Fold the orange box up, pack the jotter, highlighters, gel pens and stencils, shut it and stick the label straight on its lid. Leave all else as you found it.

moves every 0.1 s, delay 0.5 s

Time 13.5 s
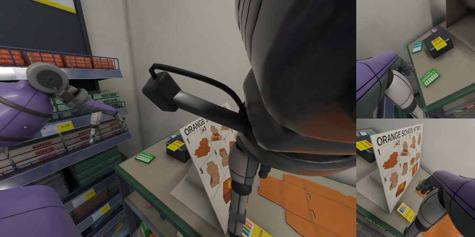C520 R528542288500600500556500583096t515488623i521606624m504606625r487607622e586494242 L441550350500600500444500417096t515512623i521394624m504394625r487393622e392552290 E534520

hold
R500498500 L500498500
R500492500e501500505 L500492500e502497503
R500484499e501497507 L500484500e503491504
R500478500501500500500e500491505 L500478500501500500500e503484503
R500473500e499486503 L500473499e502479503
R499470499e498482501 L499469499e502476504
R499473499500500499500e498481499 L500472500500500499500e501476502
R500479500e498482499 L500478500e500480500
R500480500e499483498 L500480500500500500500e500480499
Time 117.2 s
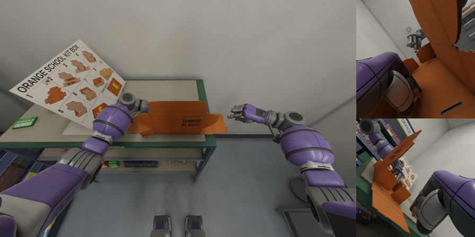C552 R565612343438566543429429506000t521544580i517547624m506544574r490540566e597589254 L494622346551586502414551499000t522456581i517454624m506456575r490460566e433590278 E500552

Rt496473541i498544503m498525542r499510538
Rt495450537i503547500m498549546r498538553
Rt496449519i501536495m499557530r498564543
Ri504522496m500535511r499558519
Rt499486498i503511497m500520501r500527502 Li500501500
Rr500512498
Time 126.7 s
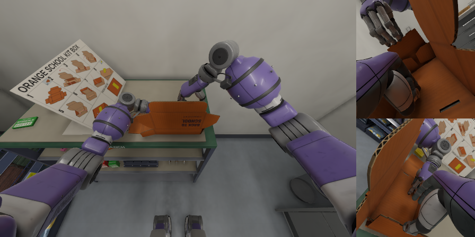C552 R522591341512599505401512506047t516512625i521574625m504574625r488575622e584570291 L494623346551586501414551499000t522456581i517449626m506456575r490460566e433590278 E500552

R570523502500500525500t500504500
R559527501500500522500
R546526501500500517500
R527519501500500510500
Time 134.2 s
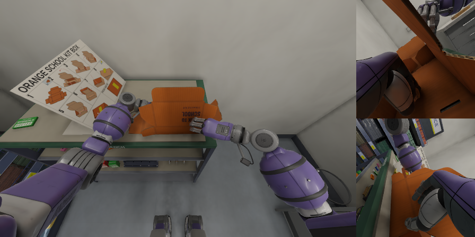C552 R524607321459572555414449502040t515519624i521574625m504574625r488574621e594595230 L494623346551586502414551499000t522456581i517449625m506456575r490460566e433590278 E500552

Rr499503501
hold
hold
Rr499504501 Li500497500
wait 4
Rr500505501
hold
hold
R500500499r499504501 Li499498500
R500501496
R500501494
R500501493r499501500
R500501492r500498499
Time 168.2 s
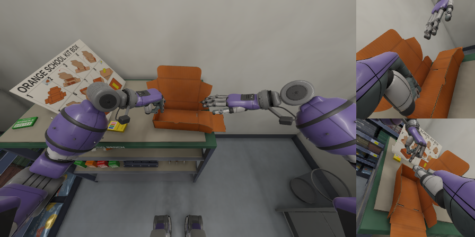C552 R550597330475596510411473536024t558602576i525636605m504646609r483638604e616568254 L485596337524595519425531442000t522456581i517452625m506456575r490460566e412588263 E500552

Rt493494498i500496499m500499496r500499492
Rt498498498i500498499 L502504502500501500500
Rt498499499i500498499 L514520514500505500500
R499503497501499502500 L525538526500510500500
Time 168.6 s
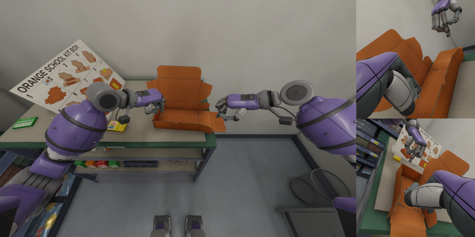C552 R550597330475596510411473536000t537563586i517559627m506547590r489544589e616568254 L485596337524595519425531442000t522456581i517452625m506456575r490460566e412588263 E500552

R496518481502493509500i500502501 L526547527500510500500
R492535464504487516500i500502501 L519547522501507500500
R487543459505486519500 L510539513
R483541467505489516500 L504530506501501500500
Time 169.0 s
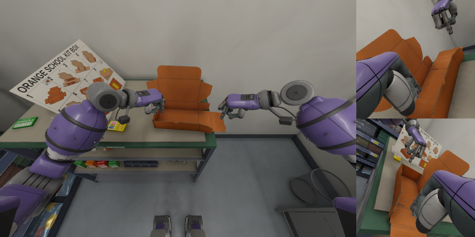C552 R550597330475596510411473536000t522545581i517548625m506543575r490540566e616568254 L486597338524595519424531443000t522456581i517452625m506456575r490460566e414588265 E500552

R478534482503493510500 L501523503
R477525497 L500517503
R483513508 L499509502
R493505516 Li500499500
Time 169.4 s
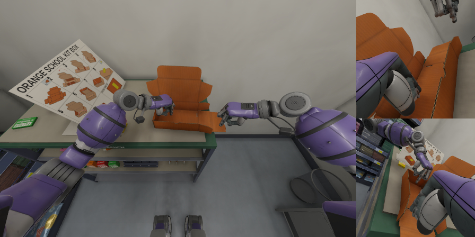C552 R547606320460591510412458524000t521544580i518548624m506543575r490540566e614575243 L495615348526595515418531452000t522456581i517452625m506456575r490460566e423591270 E500552

R506500528498499499500
R514498537496499498500
R513497537494500496500
R506497535493500495500 Li499498501
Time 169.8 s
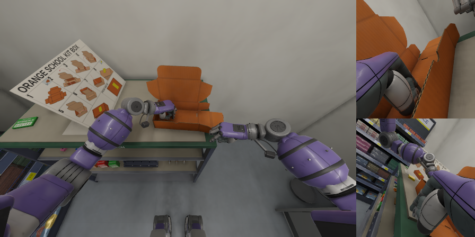C552 R539618314448585510417447515000t521544580i518548625m506543575r490540566e608583241 L496622350527595516418532453000t522456581i517454624m506456575r490460566e425592270 E500552

R493497535492500495500
R480498536492500495500 Li499499501
R472499531492499495500i499501500 Li499498501
R471500521493498496500 Li499497501
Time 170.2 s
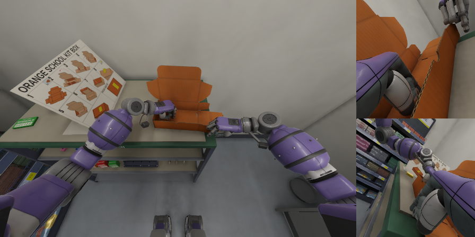C552 R540619324449585507416448516000t521544580i518548625m506543575r490540566e604585250 L496622350528595516418532453000t522456581i518453624m506456575r490460566e425592270 E500552

R471500511494497497500
R473500504495495498500i499500500
R474503498496495499500
R476506493496495499500 L499509501499500501500i499496501
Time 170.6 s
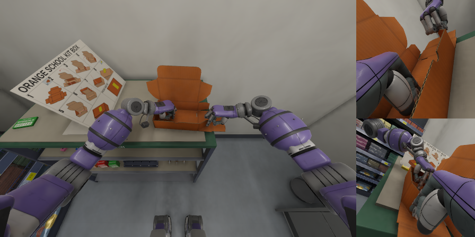C552 R538618338454589497413456521000t521544580i518546624m506543575r490540566e597583267 L496622350528595516418532453000t522456581i517453624m506456575r490460566e425592270 E500552

R480509487496495499500e493503503
R484509485496495499500i499502501e497503500
R491506489497497500500 Li499495501
R496502496i499503501
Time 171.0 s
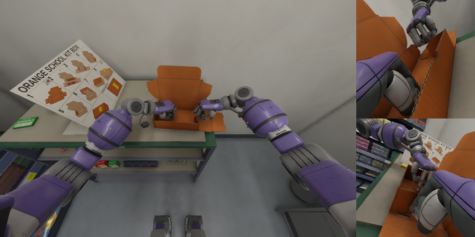C552 R526618343459590486410462521000t521544580i517546624m506543575r490540566e588582278 L496622350528595516418532453000t522456581i517453624m506456575r490460566e425592270 E500552

Ri499503501
Li499494502
Ri499503501
hold
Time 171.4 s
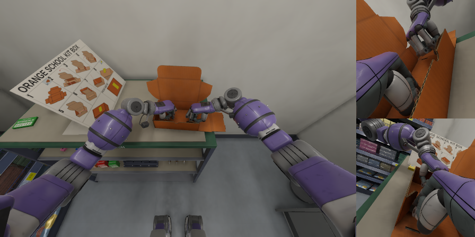C552 R517621337461589477408464516000t521544580i517547624m506543575r490540566e584583279 L496622350528595516418532453000t522456581i517454624m506456575r490460566e425592270 E500552

R500497503 Li499494502
R503480511
R508461520501501500500i500501500
R519457522504506500500i500499500 Li498494502
R528467519507512501500
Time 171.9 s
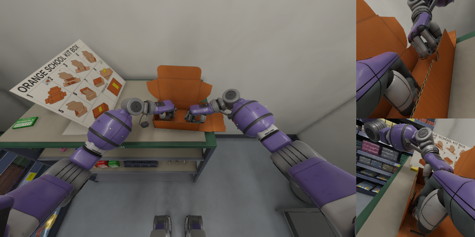C552 R517621336461589477408464516000t521544580i517549625m506543575r490540566e584583279 L496622350528595516418532453000t522456581i517453624m506456575r490460566e425592270 E500552

R539483514512520503500i500498500
R545498511517525503500 Li498493502
R548505509519529503500
R546507512519529503500e528508447
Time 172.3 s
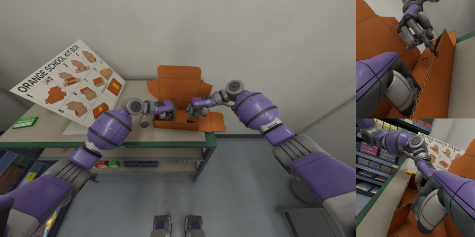C552 R519610341461589478408464516000t521544580i517550625m506543575r490540566e585580282 L496622350528595516418532453000t522456581i517453624m506456575r490460566e425592270 E500552

R538514522515522503500
R527521535510514502500
R514527545504507501500
R503527548501503500500
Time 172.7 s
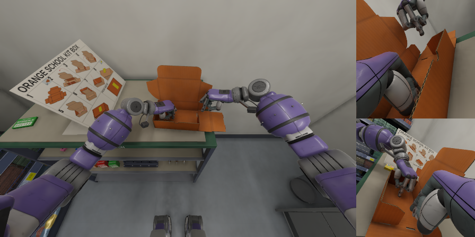C552 R538604348456589514419454538000t521544580i517547624m506543575r490540566e600581266 L496622350528595516418532453000t522456581i517453624m506456575r490460566e425592270 E500552

R488522537
R477514521
R480507505500500499500 Li498492502
R488502493
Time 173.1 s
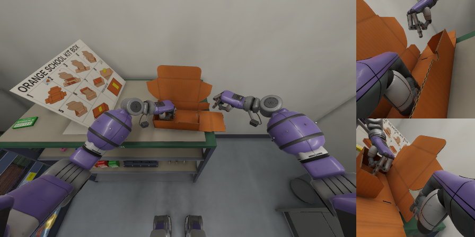C552 R550611361459583537431445547000t521544580i517547624m506543575r490540566e598585262 L496622350528595516418532453000t522456581i517453624m506456575r490460566e425592270 E500552

R498500482501499498500
R502498475501497497500
R498496472502494495500
R492495473503493494500i500502501e517496482 Li498491502
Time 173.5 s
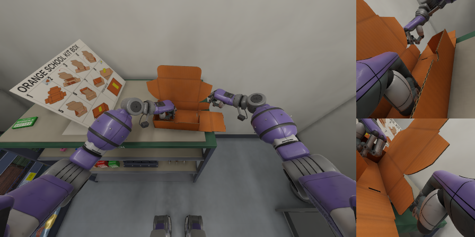C552 R544618371460584538431445548000t521544580i517547624m506543575r490540566e589586272 L496622350528595516418532453000t522456581i517452624m506456575r490460566e425592270 E500552

R485496476503493494500
R480497480503493494500
R475499486504493494500 Li498490503
R473499493504494494500
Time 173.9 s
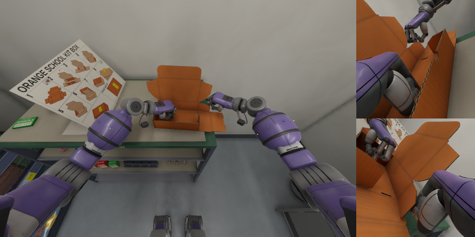C552 R544617363462584538428447545000t521544580i517547624m506543575r490540566e593587266 L496622350528595516418532453000t522456581i517453624m506456575r490460566e425592270 E500552

R472499500504495494500
R473500504503496493500i499501500 Li498491502
R474503510503496493500
R478505514503497494500i499500500
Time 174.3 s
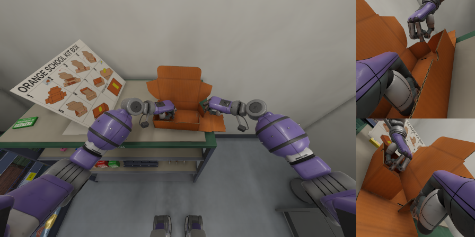C552 R536615353467586539418453533000t521544580i517548625m506543575r490540566e598586260 L496622350528595516418532453000t522456581i517453624m506456575r490460566e425592270 E500552

R482507516504497494500i499503501 Li498490503
R487508515504497495500i499502501
R493506509502498497500i499501500 Li498491502
R498501503 Li498493502
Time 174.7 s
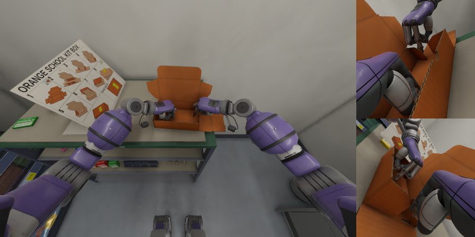C552 R525615354472587541412460526000t521544580i517547624m506543575r490540566e594587265 L496622350528595516418532453000t522456581i517452624m506456575r490460566e425592270 E500552

R501490493
R501480485i500499500 Li498492502
R502470484i500501500 Li498493502
R508467486500500501500i500499500 Li498492502
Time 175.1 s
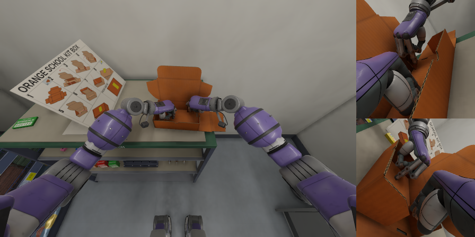C552 R519618359476586545409465521000t521544580i517548625m506543575r490540566e589587270 L496622350528595516418532453000t522456581i517451625m506456575r490460566e425592270 E500552

R529475488501499509500i500501500
R552488486502498517500i500502501
R565496487503498521500i500501501
R567498488504498522500
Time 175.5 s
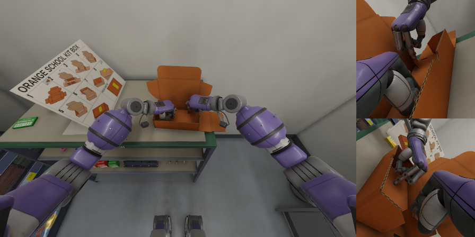C552 R519612355477586545409465520000t521544580i517548624m506543575r490540566e591587269 L496622350528595516418532453000t522456581i517452625m506456575r490460566e425592270 E500552

R566505490504498520500
R561514492503498516500
R549525497502499510500i500499500
R534530501
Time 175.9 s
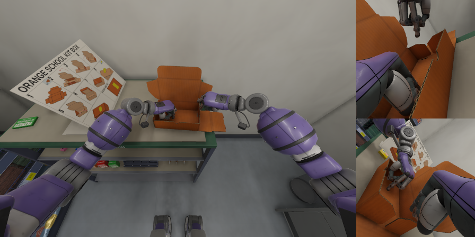C552 R536602348460579546416448517000t521544580i518547624m506543575r490540566e603583257 L496622350528595516418532453000t522456581i517452625m506456575r490460566e425592270 E500552

R518522502i499500500
Ri500501500
hold
hold
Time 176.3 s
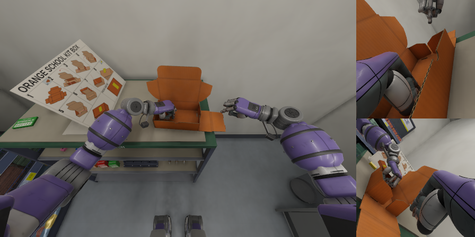C552 R558605344443567548429431513000t521544580i518548624m506543575r490540566e603586248 L496622350528595516418532453000t522456581i517452625m506456575r490460566e425592270 E500552

Ri500502501 Li499493502
R501502502
R501503503
hold
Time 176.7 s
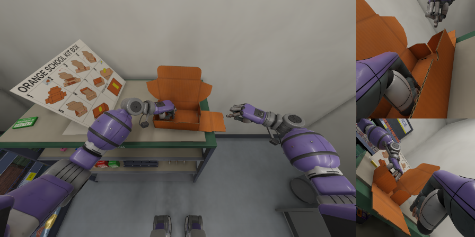C552 R564611344442565549430429512000t521544580i517546624m506543575r490540566e601588250 L496622350528595516418532453000t522456581i517452625m506456575r490460566e425592270 E500552

R500502502
hold
R500501501
Li498494502
Rt500500507i499507502m500500503
